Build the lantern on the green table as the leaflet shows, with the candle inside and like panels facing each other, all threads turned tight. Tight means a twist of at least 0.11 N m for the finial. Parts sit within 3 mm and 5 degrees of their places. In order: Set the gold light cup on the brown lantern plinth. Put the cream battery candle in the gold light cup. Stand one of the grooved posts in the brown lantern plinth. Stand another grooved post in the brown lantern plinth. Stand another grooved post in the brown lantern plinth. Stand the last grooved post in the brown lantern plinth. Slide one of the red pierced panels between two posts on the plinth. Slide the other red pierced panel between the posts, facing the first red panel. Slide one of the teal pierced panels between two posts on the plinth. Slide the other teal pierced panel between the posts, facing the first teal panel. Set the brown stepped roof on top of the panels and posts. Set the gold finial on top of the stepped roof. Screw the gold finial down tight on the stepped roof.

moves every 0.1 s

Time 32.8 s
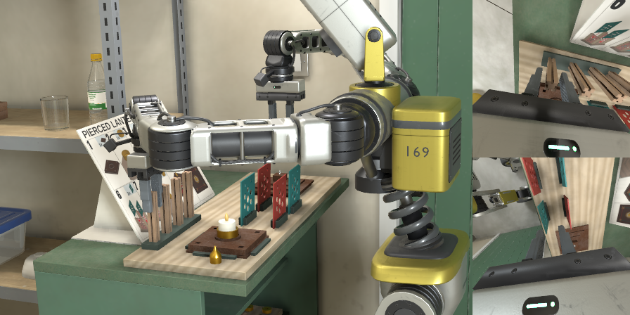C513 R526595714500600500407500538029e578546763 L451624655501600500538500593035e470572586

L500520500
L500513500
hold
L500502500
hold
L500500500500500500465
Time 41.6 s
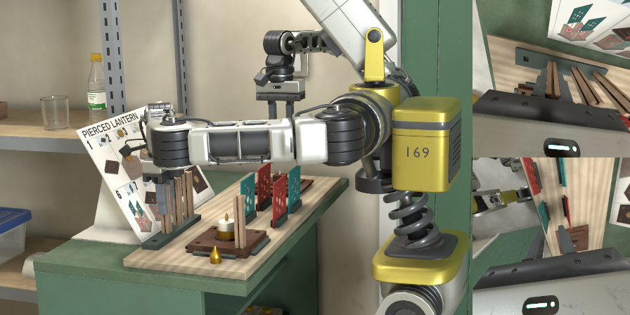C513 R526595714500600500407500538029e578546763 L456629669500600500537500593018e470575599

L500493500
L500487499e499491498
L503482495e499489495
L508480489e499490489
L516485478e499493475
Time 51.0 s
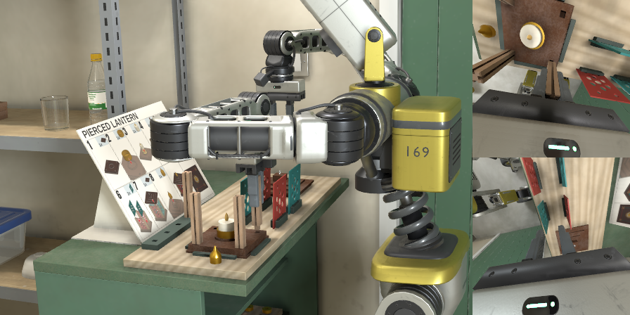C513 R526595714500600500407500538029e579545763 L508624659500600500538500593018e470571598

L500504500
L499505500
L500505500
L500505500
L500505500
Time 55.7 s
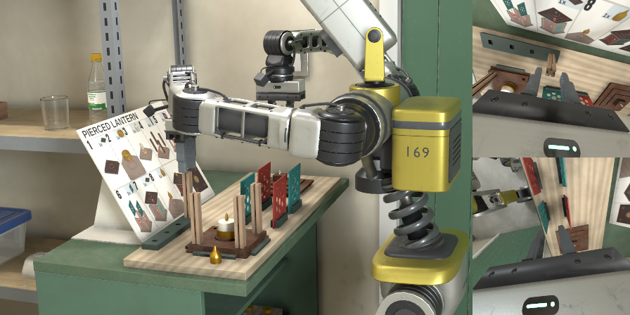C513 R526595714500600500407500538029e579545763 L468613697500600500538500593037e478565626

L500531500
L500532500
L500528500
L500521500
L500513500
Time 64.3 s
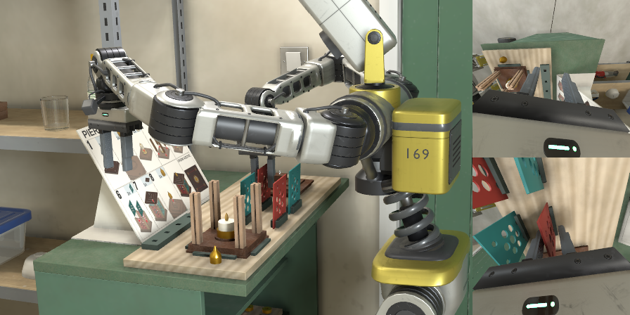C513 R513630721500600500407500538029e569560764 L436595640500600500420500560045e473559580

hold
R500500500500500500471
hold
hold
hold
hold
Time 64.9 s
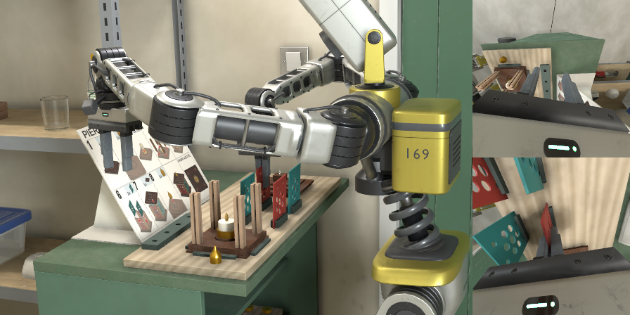C513 R513630721500600500407500537003e569560764 L436595640500600500420500560045e473559580

hold
R500492500
R500482500
R500467500e504484497
R500455500e505478495
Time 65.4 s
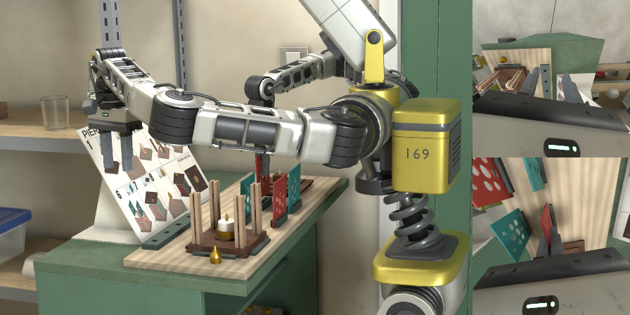C513 R513620721500600500407500538003e570557764 L436595640500600500420500560045e473559580

R499447499501500499500
R498447496
R493453488501500499500
R488461479502500499500
R481470468
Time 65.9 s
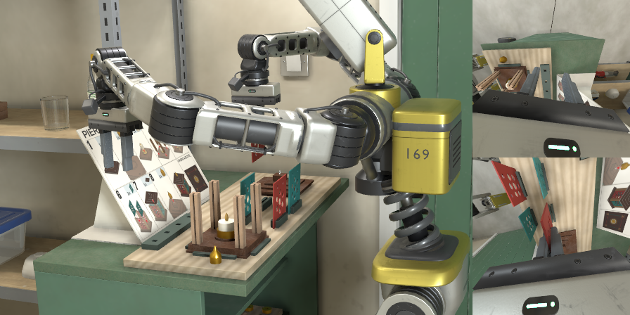C513 R510595715501600503407500538003e567545759 L436595640500600500420500560045e473559580

R476478459501500500500e463478474
R473487454501500500500e460480469
R472493452501500500500e459485465
R471497451501500500500e459491463 L500500500
R471500451e461494460
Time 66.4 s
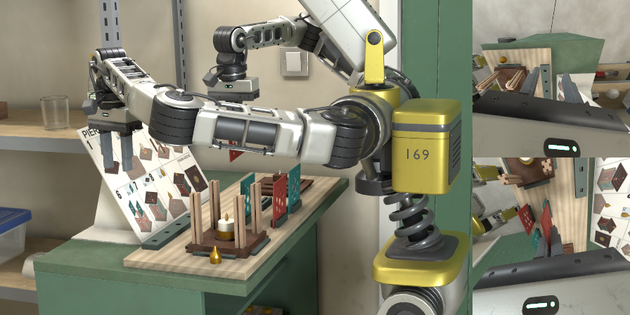C513 R496590689502600505407500538003e547536741 L436595640500600500420500560045e473559580

R471502451501500500500
R472502452
R472502452501500500500
R472503453
R476505460
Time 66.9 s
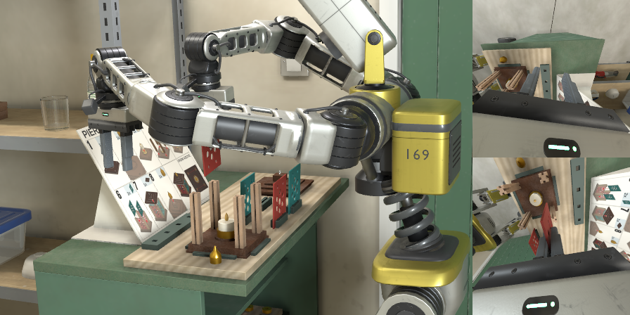C513 R483591663503600507407500538003e530537715 L436595640500600500420500560045e473559580

R482508470500500500500
R490510485
R496511495
R499508500
hold
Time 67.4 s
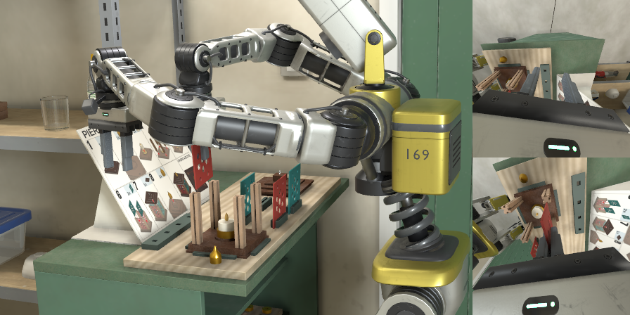C513 R479596656503600507407501538003e525541706 L436595640500600500420500560045e473559580

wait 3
R500500501
R500501501
R500503501
R500505501501500500500
R500505500
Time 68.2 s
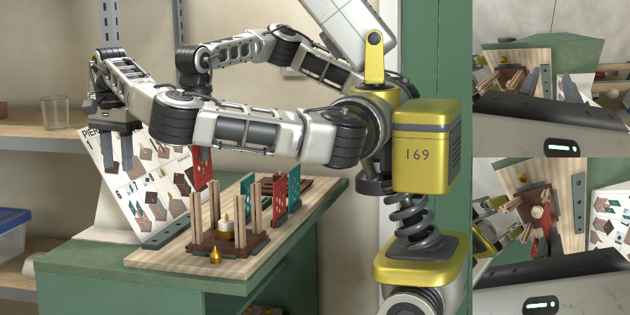C513 R479597657503600507407500538003e525541707 L436595640500600500420500560045e473559580

R500504499
R499504498
R499504498
R499504499
R500504500
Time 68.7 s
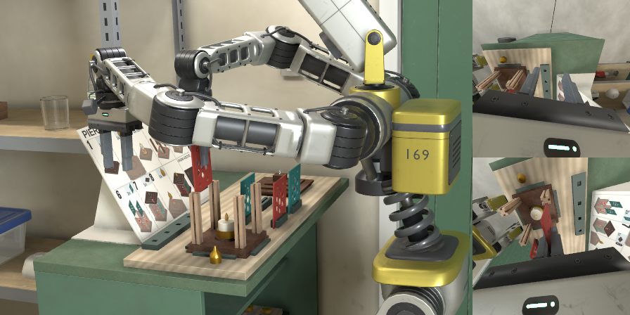C513 R479599656503600508407500538003e525542706 L436595640500600500420500560045e473559580

R500503500
R500501500
hold
hold
R501506501497500501500
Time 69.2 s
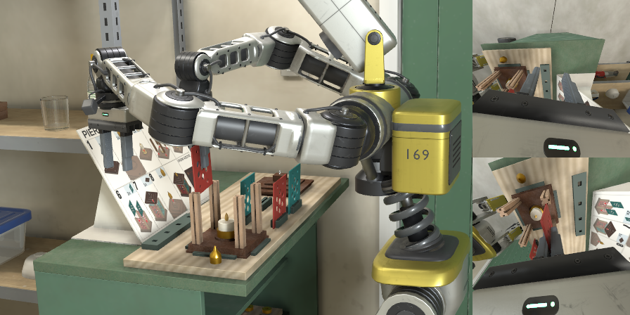C513 R479600656503600507407500538003e524542706 L436595640500600500420500560045e473559580

R502512503495500502500e503501514
R502519504495500502500
R501523502496500502500
R501529501
R500532501
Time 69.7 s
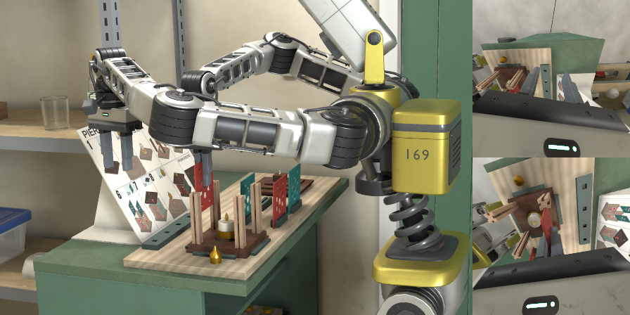C513 R480612658500600500407500538003e524546713 L436595640500600500420500560045e473559580

R500532501
R500529500
R500523500
R500517499
R500510500
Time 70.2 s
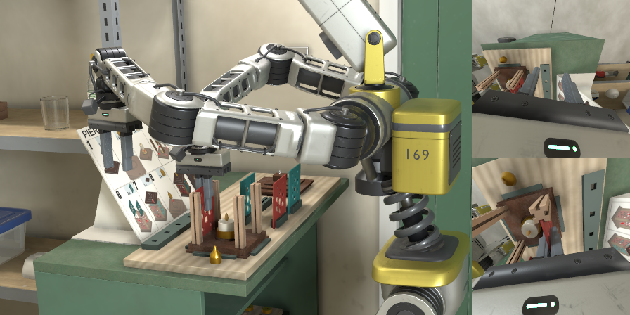C513 R479625658500600501407500538003e522552713 L436595640500600500420500560045e473559580

R500506500
hold
hold
hold
R500501500500500500516
hold
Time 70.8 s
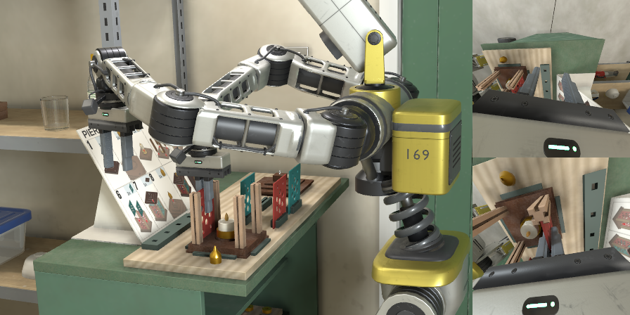C513 R479626658500600500407500538018e522553713 L436595640500600500420500560045e473559580

hold
hold
R500496500
R500490500
R500479500
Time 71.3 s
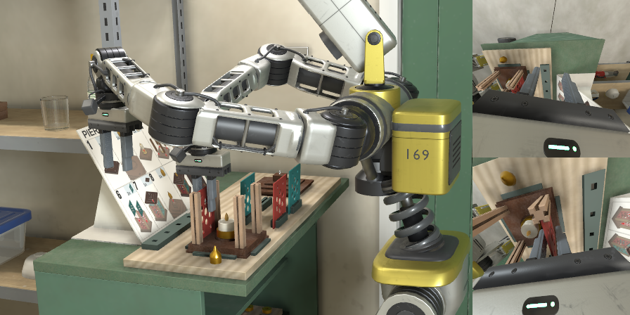C513 R479624658500600500407500538019e522552713 L436595640500600500420500560045e473559580

R501466500
R503459502500500500503
R509459506
R518466512
R527476518
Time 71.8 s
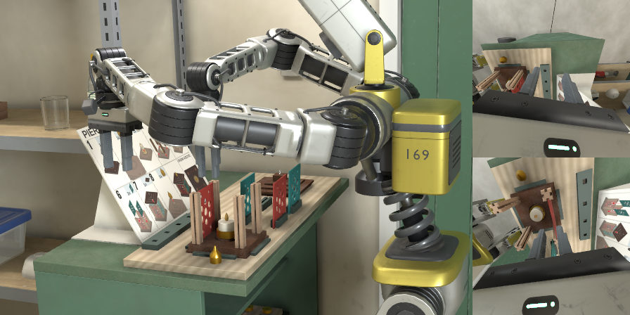C513 R483605660500600500407500538022e527543717 L436595640500600500420500560045e473559580

R535487523e524484531
R540496526e527487534
R543504528500500500503
R544509528
R543511528
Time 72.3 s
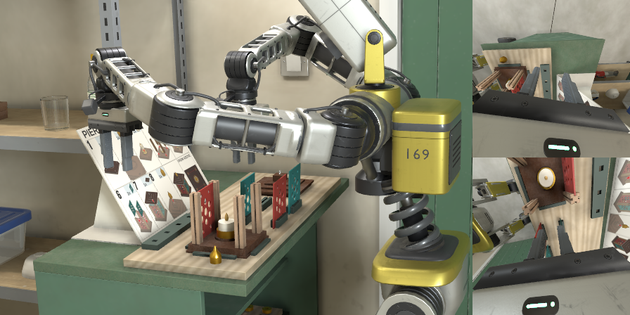C513 R504603675499600500407499538025e541538736 L436595640500600500420500560045e473559580

R542512528
R538513524500500499503
R529515518
R518516511e512504511
R508514506
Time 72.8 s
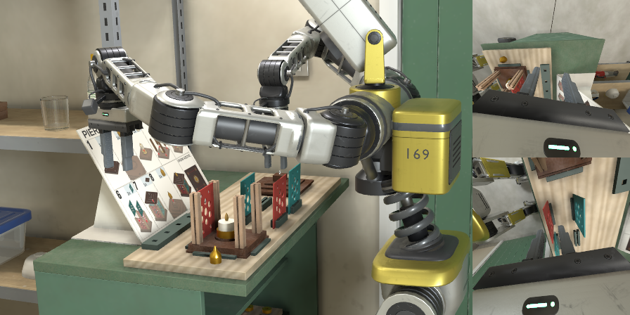C513 R521611687500600500407500538028e553541749 L436595640500600500420500560045e473559580

R502509502
R500505500
hold
hold
hold
R500505500
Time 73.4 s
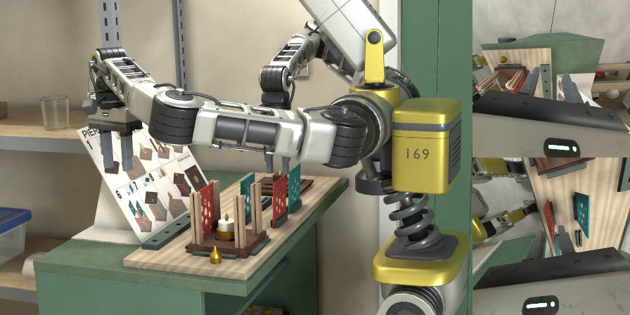C513 R521613687500600500407500537028e553541750 L436595640500600500420500560045e473559580

R500512500
R500522500
R500529500
R500529500
R500525500
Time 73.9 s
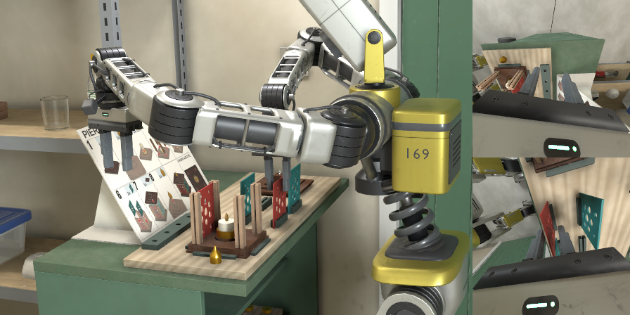C513 R521625687500600500407500537028e549547750 L436595640500600500420500560045e473559580

R500518500
R500511500
R500505500
hold
R500500500
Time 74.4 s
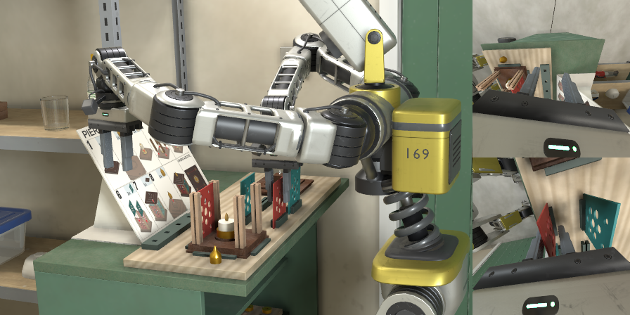C513 R521630687500600500407500538028e547550750 L436595640500600500420500560045e473559580

R500500500500500500472
hold
hold
hold
hold
hold
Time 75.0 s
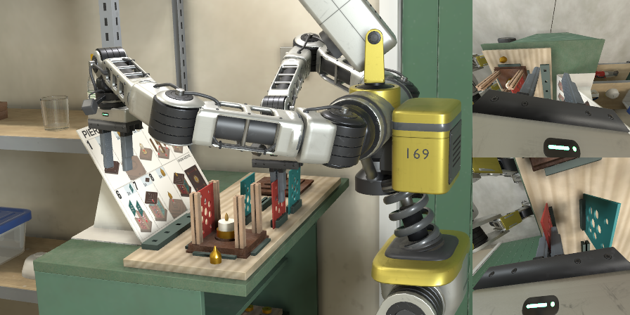C513 R521630687500600500407500538003e547550750 L436595640500600500420500560045e473559580

R500493500
R500485500e505489498
R499472500
R499461498501500499500
R497454494
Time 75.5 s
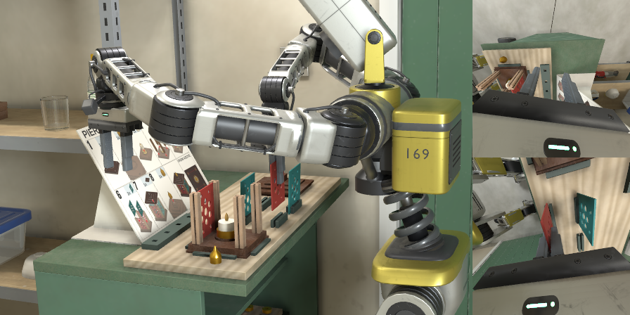C513 R521616686500600501407500538003e550544749 L436595640500600500420500560045e473559580

R495452489502500499500
R491454483502500499500
R487458476502500499500e489477474
R483465469e483479467
R481471463501500499500e479483463
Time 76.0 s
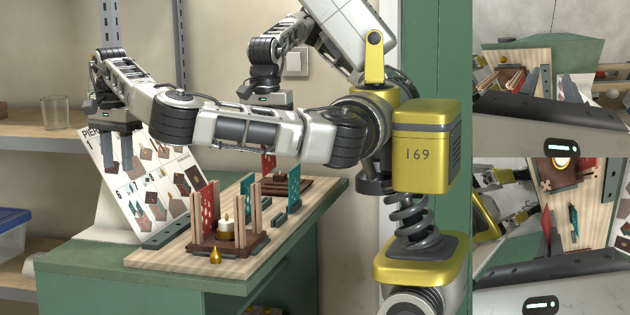C513 R515594674502600504407500538003e547532738 L436595640500600500420500560045e473559580

R479478459502500499500e475487459
R477484457e475491456
R477492456501500500500
R478499459501500500500
R483509469501500500500
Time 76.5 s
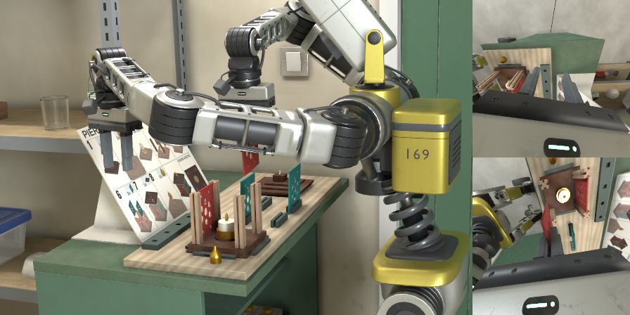C513 R504589651503600507407500537003e535529714 L436595640500600500420500560045e473559580

R489517480
R495517491
R498513497
R500507500500500500500
R500503500
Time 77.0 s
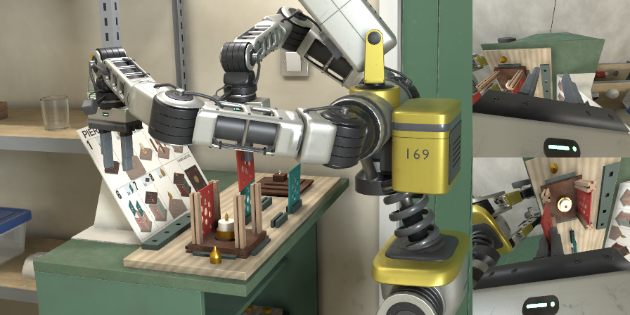C513 R502595647503600507407500538003e531532708 L436595640500600500420500560045e473559580

hold
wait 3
R500501500
R500503500
R500505500
R500505499
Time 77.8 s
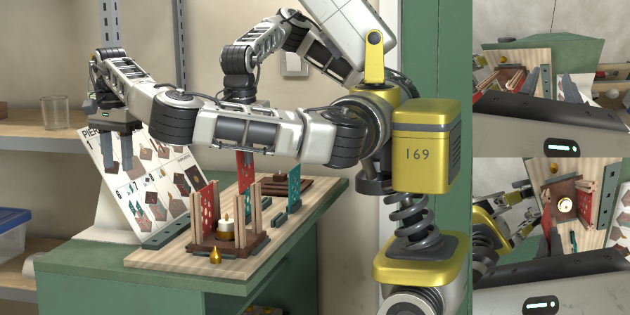C513 R502597647503600507407500538003e531532708 L436595640500600500420500560045e473559580

R499504499
R499504499
R499504499
R500504499
R500504500
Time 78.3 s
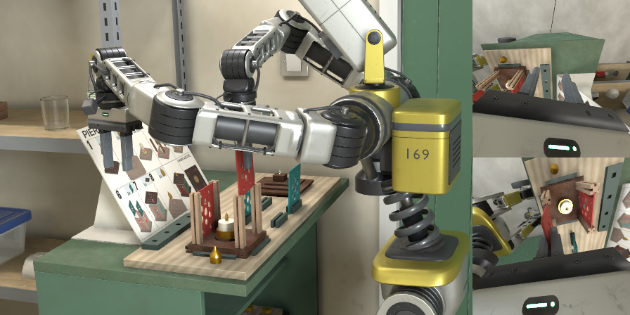C513 R502599647503600507407500537003e530533708 L436595640500600500420500560045e473559580

R500503500
hold
hold
hold
R501506501498500501500
R502512503496500502500
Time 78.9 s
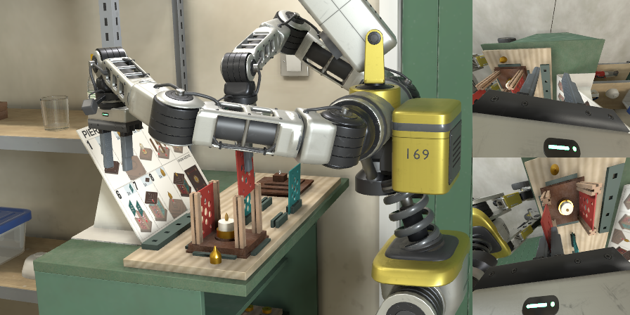C513 R502601647502600505407500537003e530534708 L436595640500600500420500560045e473559580

R502519504495500502500
R501524503496500502500
R500529501497500501500e496509504
R500531500
R500531500
